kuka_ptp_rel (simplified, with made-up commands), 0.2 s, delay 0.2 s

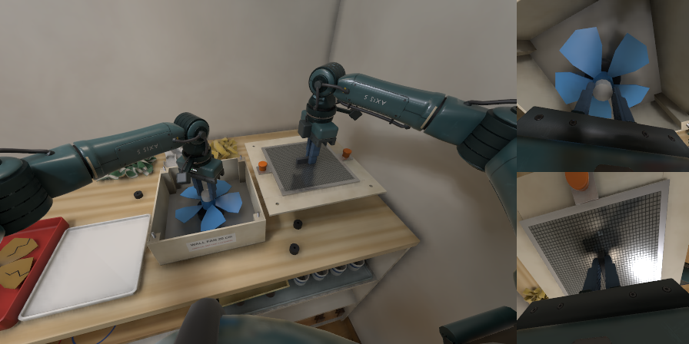R joints 90 45 -84 82 -91 95 -53, 534 -266 187, 0 0 -100, -100 -1 0, 9. L joints 85 10 -94 64 -93 84 -161, 550 36 98, 0 0 -100, 57 82 0, 33. Torso joints 414. Base. Camera 112 -19 531, 74 -17 -65, -22 -98 0

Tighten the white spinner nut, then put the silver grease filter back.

R: GRIP(0.1)
L: PTP_REL {A1 0.02, A2 -0.06, A3 0.13, A4 -0.07, A5 0.14, A6 0.03, A7 0.12}
L: GRIP(49.7)
